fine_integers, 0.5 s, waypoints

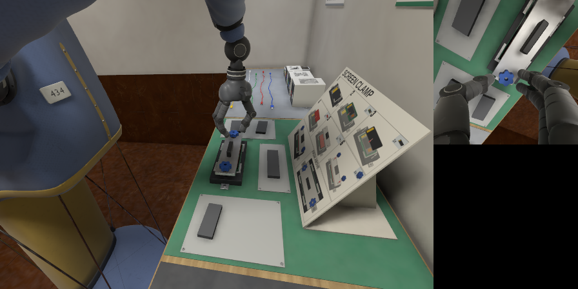R 600 139 78, -6 -3 -100, -91 -41 7, 45, tips 0 -34 176, 15 33 178, -15 33 178. Camera 626 -548 445, -11 84 -53, 99 9 -6
60023,13904,7812,25851,-16801,-491,4502,0,-3445,17636,1517,3320,17842,-1517,3293,17764

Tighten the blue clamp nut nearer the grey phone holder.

59998,13941,6921,25909,-16874,-495,4011,0,-3045,17636,1517,2820,17742,-1517,2994,17764
